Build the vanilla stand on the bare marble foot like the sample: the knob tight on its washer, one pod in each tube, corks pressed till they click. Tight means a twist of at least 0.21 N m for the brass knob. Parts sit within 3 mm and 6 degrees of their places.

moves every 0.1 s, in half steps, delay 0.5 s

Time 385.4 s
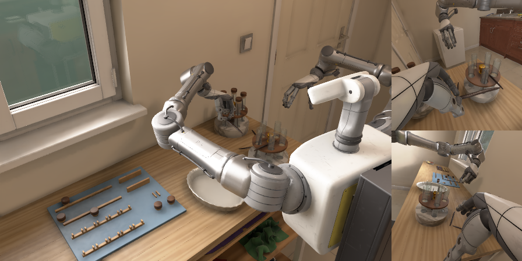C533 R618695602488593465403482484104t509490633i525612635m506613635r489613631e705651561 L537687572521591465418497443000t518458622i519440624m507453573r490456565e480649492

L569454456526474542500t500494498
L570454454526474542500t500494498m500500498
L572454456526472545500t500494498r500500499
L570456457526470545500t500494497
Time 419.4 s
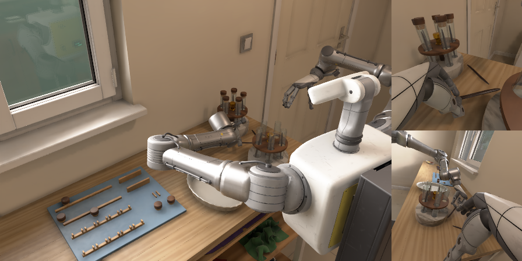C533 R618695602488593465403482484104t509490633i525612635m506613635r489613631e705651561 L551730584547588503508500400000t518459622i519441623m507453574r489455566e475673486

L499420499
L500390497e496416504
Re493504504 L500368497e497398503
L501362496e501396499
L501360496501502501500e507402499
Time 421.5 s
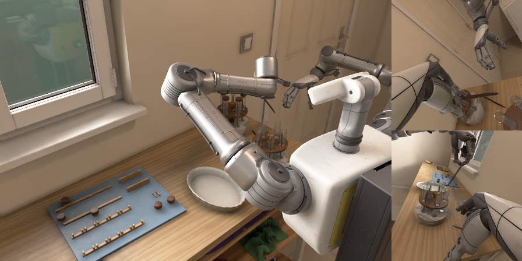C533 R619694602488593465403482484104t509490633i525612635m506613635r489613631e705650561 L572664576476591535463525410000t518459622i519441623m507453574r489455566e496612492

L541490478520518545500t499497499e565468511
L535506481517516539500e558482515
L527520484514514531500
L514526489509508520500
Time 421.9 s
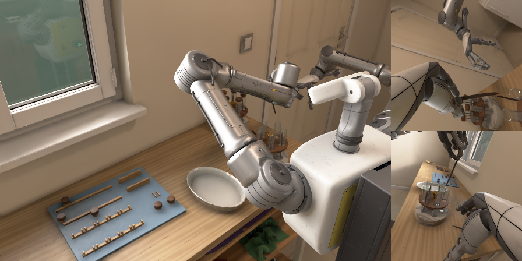C533 R618695602488593465403482484104t509490633i525612635m506613635r489613631e705650561 L580660572455572553443522421000t518459622i519441623m507453574r489455566e507605495

L504522493
L500512497
hold
L499498496t499497499
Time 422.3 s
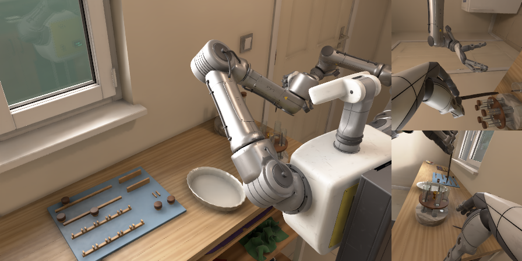C533 R619694602488593465403482484104t509490633i525612635m506613635r489613631e705650561 L587660570444550566429513431000t518459622i519441623m507453574r489455566e518600498

hold
Lt499497499
L500502497494500494500t499497499
L500506497489500489500t499497499
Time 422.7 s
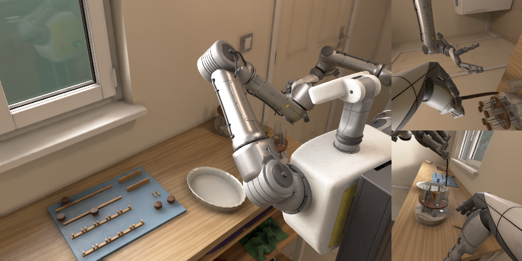C533 R618695602488593465403482484104t509490633i525612635m506613635r489613631e705650561 L588663569443547568428511432000t518459622i519441623m507453574r489455566e520602499

L499516496482500485500t499497499
L499524496480500483500t499497499
L500538494486500489500t499497499e487524510
L500550494494500494500t499497499e499532518
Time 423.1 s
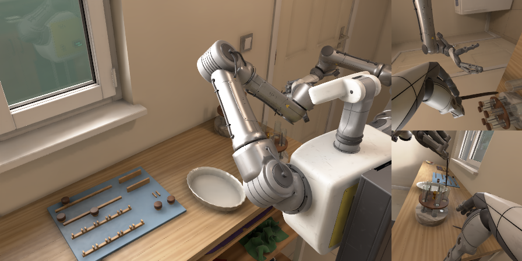C533 R619695602488593465403482484104t509490633i525612635m506613635r489613631e705650561 L588663569444549567428511432000t518459622i519441623m507453574r489455566e520602499

L501564496t499497499e503544528
L500572497t499497499e504554532
L499576499t499497499e504556532
L499570496t499497499
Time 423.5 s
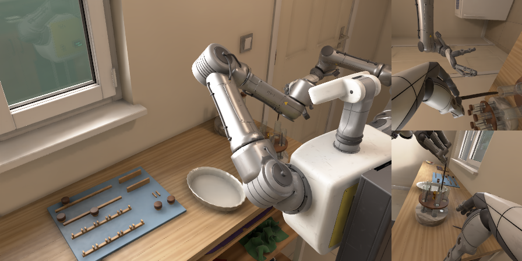C533 R618695602488593465403482484104t509490633i525612635m506613635r489613631e705650561 L588671569449562560429510430000t518459622i519441623m507453574r489455566e516605500

L500552494t499497499
L499532496t499497499
L500514497t499497499
Lt499497499
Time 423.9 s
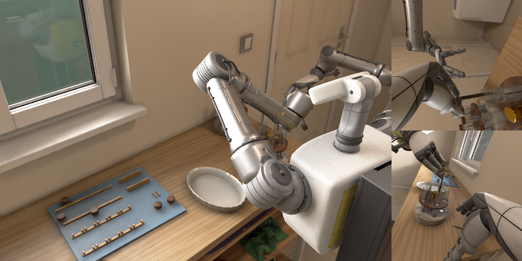C533 R619695602488593465403482484104t509490633i525612635m506613635r489613631e705650561 L588684569450562560429510430000t518459622i519441623m507453574r489455566e517615506

Lt499497499
Lt499497499
Lt499498499
Lt500499500i500501500
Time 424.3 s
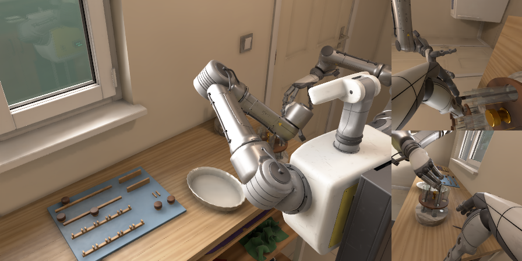C533 R618694602488593465403482484104t509490633i525612635m506613635r489613631e705650561 L588692569450562560429510430000t518459622i519441623m507453574r489455566e517621509

Lt500501500i500499500
hold
Lt500502500i500498500
Lt499504500i499495500m500500502r500501502
Lm500501503r500501504
Lm500501504r500501504
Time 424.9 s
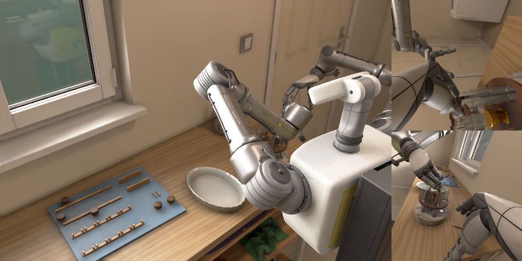C533 R618695602488593465403482484104t509490633i525612635m506613635r489613631e705650561 L588692569450562560429510430000t518459622i519441623m507453574r489455566e517621509

Lm500500502r500500503
Lm500500502r500500502
Lm499499502
hold
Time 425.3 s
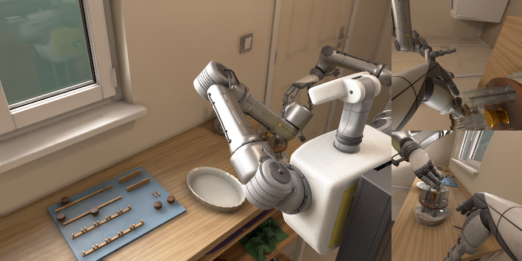C533 R618695602488593465403482484104t509490633i525612635m506613635r489613631e705650561 L588692569450562560429510430001t518463622i519436623m507453576r489456568e517621509

hold
L500482497t500502500i500498500
L500462497
L500430497m500500501e496450476
L497408497499502499500e490434462
L484408502490514499500
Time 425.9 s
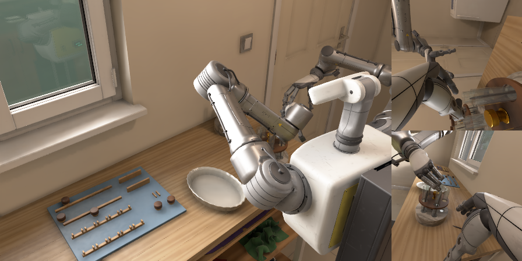C533 R618695602488593465403482484104t509490633i525612635m506613635r489613631e705650561 L588692569450562560429510430003t517463622i518435623m506453579r489457571e517621509

L469430509480528497500
L456462516473540496500
L451492519470546493500
L451508522467548493500
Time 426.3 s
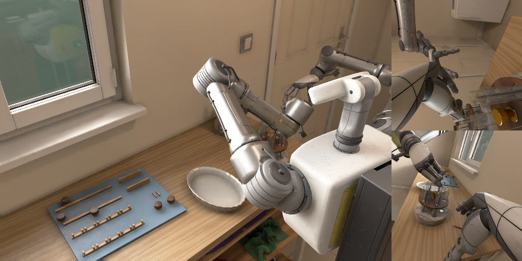C533 R618695602488593465403482484104t509490633i525612635m506613635r489613631e705650561 L588682569450562560429510430006t517465622i519433623m506453580r489457571e516612504

L456512522467546493500e494452458
L470510519476536493500e531436471
L482504516486522494500e544448487
L485506518491514497500e521486504
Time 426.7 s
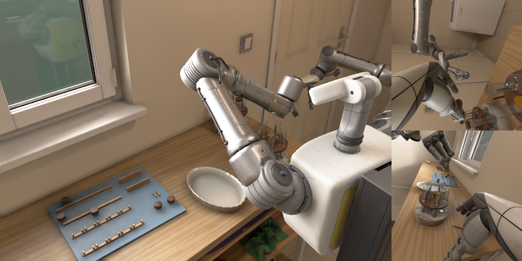C533 R618694602488593465403482484104t509490633i525612635m506613635r489613631e705651561 L583671571463572559416502446006t517465622i519433623m506453580r489456571e501606492

L485510516491514497500e494524517
L483514511489516497500e475548526
L487518513487518499500e471568533
L492540537483524497500e472618562
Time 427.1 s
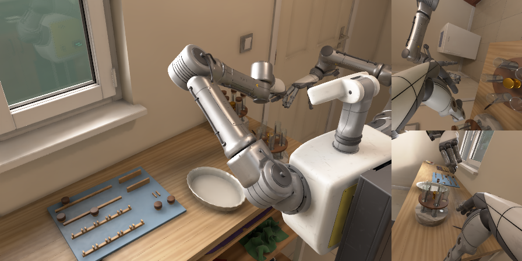C533 R619694602488593465403482484104t509490633i525612635m506613635r489613631e705650561 L576674575483584552404498472006t517465622i519433623m506453580r489456571e503596485

L498568559479532496500e491660589
L502592566480530497500
L507604558487520499500
L512606542493512499500e541600552
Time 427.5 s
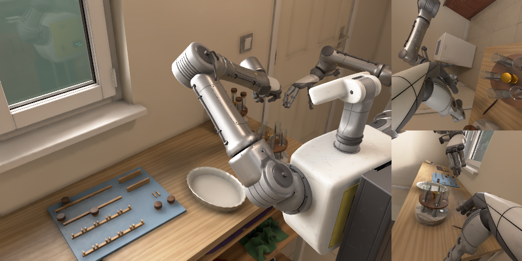C533 R618694602488593465403482484104t509490633i525612635m506613635r489613631e705650561 L573676579490587548402498482006t517465622i519433623m506453580r489456571e500604489

L513602527
L510600515500502500500
L507600510
L506598508e524564518
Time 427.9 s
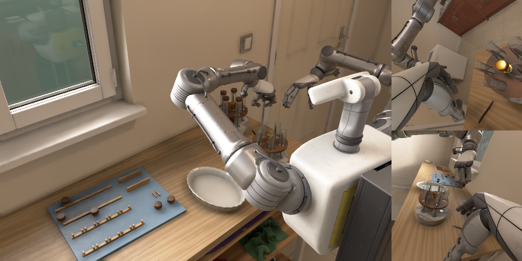C533 R618695602488593465403482484104t509490633i525612635m506613635r489613631e705650561 L573692591500593536400499502006t517465622i519433623m506453580r489456571e501633505

L507590507
L506568506
L503544500
L501518499
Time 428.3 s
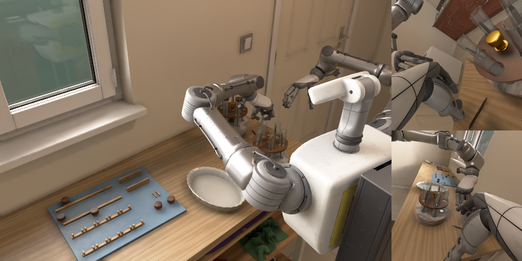C533 R619694601488593465403482484104t509490633i525612635m506613635r489613631e705650561 L576716597502594533400500506006t517465622i519433623m506453580r489456571e506649511

hold
hold
hold
L499498496
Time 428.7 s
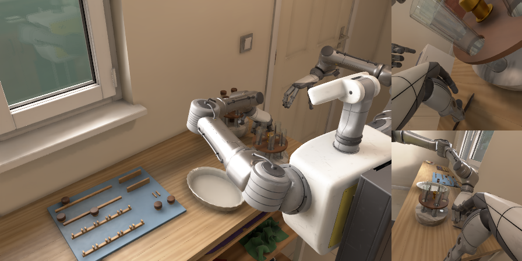C533 R619695602488593465403482484104t509490633i525612635m506613635r489613631e705650561 L577731598502594533400500506006t517465622i519433623m506453580r489456571e510658513

Re493498507
L499504496
L500512497
L501528496
L501532496
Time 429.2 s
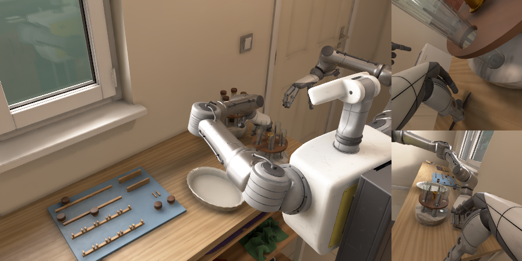C533 R619695602488593465403482484104t509490633i525612635m506613635r489613631e705650561 L577732599502594534400500506006t517465622i519433623m506453580r489456571e510659513

L501530496
L500520494
L499508496
L499502496
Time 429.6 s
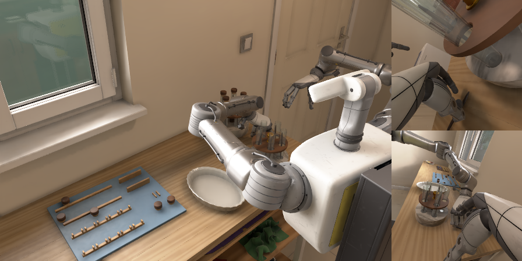C533 R618695602488593465403482484104t509490633i525612635m506613635r489613631e705650561 L577736599502594534400500506006t517465622i519433623m506453580r489456571e510660513

hold
Li500500501
Lt500499500
L499500496501500501500t501496500i500503501
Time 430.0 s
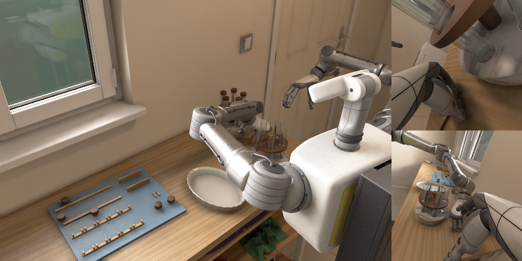C533 R619694602488593465403482484104t509490633i525612635m506613635r489613631e705650561 L578739598502594534400500506006t517465622i519433623m506453580r489456571e511664513

Li500504501
Lt500496501
Lt501496500i501505500
Lt501495500i501505500
Lt501495500i501505500
Lt501495500i500505500
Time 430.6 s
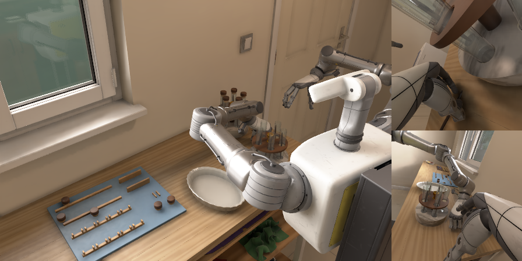C533 R619695602488593465403482484104t509490633i525612635m506613635r489613631e705650561 L578739598502594534400500506003t517463622i518434623m506453580r489456571e511663513

Lt500499500i500501500
L496502496t500497498i500503498m500499499r500500499
L497500497t501495497i501504497m500500496r500500497
L497494497i501505498
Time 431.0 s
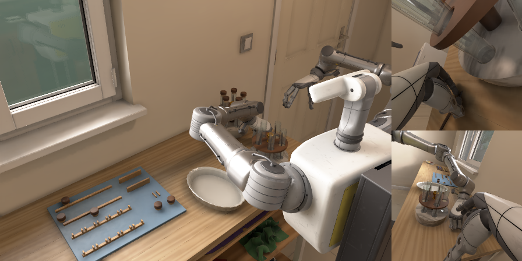C533 R619694602488593465403482484104t509490633i525612635m506613635r489613631e705650561 L578739598502594534400500506000t518458622i519438624m507454580r489456571e511663513

L499484496t500495498m500500497r500500497
L499474496t500496499m500500497r500500497e504486504
L500464497t500497499i500503499m500500497r500500497e501480501
Re494502506 L500458497t500497499m500500497r500499498e501478504
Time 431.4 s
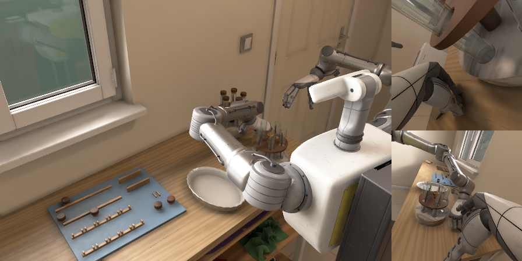C533 R619695602488593465403482484104t509490633i525612635m506613635r489613631e705650561 L578739598502594534400500506000t518457622i519439623m507453579r489456571e511663513

L500464497t500497499
L500474497m500499500
Lt500498500
Li500502499
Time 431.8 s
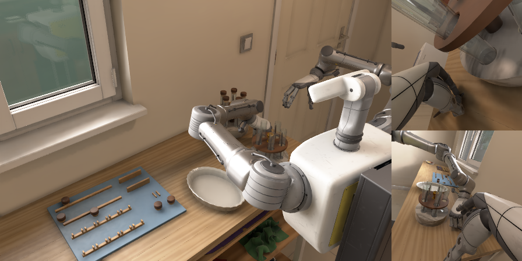C533 R618695602488593465403482484104t509490633i525612635m506613635r489613631e705650561 L577735598502594534400500506000t518457622i519439624m507453574r489456566e510660513

Lt500498499
Lt500497499i500503499m500500499r500500499
Lt500497499i501504499
L496500499t499500500i500501500m500500501r500500501
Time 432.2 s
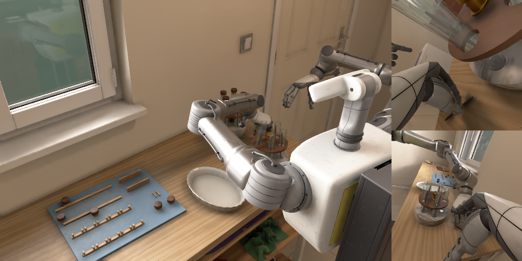C533 R618695602488593465403482484104t509490633i525612635m506613635r489613631e705649561 L578730598502594534400500506000t519455622i519441623m507453573r489456565e509657513

L494502500503502500500t499507500i500496500m500499504r500501504
L493506501503506500500t498511500i499492500m500499505r500501506
L493506501503506500500m500499504r500501505
L492506500503506500500r500500503
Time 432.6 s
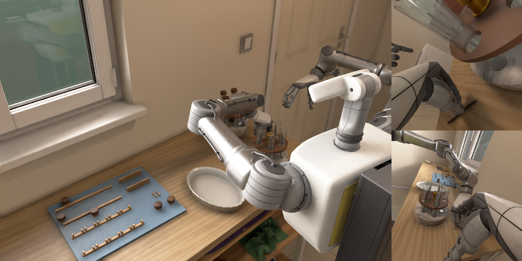C533 R618694602488593465403482484104t509490633i525612635m506613635r489613631e705649561 L578730598502594534400500506000t519454622i519441623m507453572r489455564e509657513

L492504500m500500502
L493504501503504500500
L493504501503504500500
L496504499501504499500m500501501
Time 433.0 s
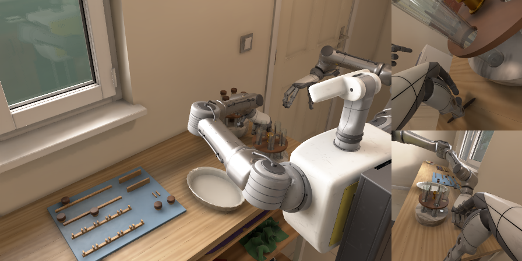C533 R618694602488593465403482484104t509490633i525612635m506613635r489613631e705649561 L576731599503593535400500509004t517463622i519435623m507452577r489457570e509659513

hold
Lm500501501
hold
hold
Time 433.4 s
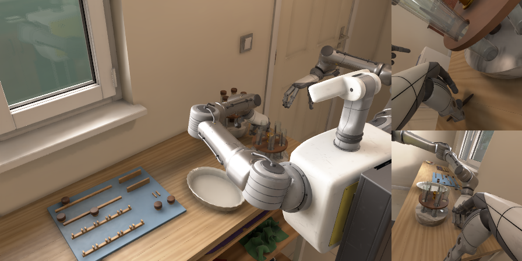C533 R618694602488593465403482484104t509490633i525612635m506613635r489613631e705649561 L575733600504593537401500512006t517465622i519433623m507452579r489456571e509661513

hold
L500504497
L500510497
L500522497
L499528496
L499526496
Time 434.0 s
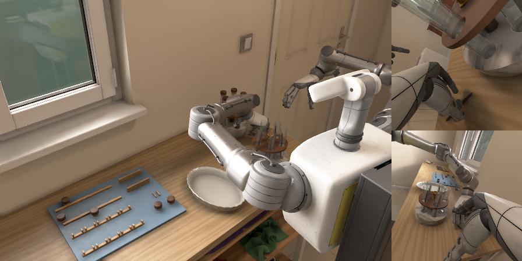C533 R619694602488593465403482484104t509490633i525612635m506613635r489613631e705649561 L575733600505593537401500513006t517465622i519433623m507453580r489456571e509662513

L499516496
L500506497
hold
L499502496i500499501
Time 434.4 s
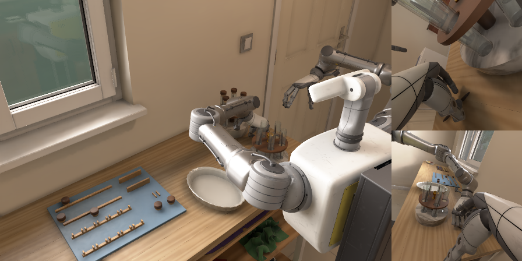C533 R619695602488593465403482484104t509490633i525612635m506613635r489613631e705649561 L575737600505593537401500513006t517465622i519433623m507453580r489456571e510665513

hold
Lt500499500i500500501
L499500496t501496500i500503501
Le507496501
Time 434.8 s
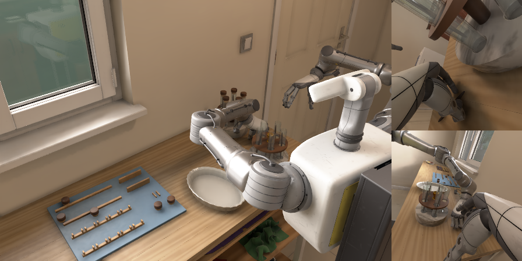C533 R619694602488593465403482484104t509490633i525612635m506613635r489613631e705649561 L575739600505593537401500513006t517465622i519434623m507453580r489456571e511667513

Lt500496501i500504501
Lt501496500i501505500
Lt501495500i501505500
Lt501495500i501505500
Lt501495500i500505500
Lt500499499i500501499
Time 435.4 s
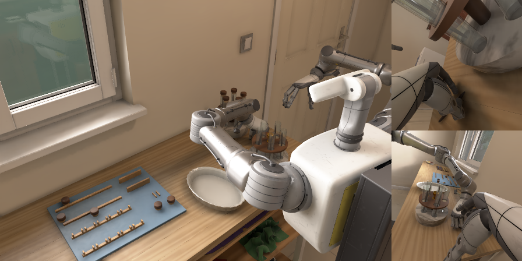C533 R619694602488593465403482484104t509490633i525612635m506613635r489613631e705649561 L575739600505593537401501513000t518461622i519436624m507453580r489456571e511666513

L497502497t500496498i500504498m500500498r500500498
L497500497i501504497m500500496r500500497
L499494496t500495498i501505498r500500497
L499484496t500495498m500500497r500500497
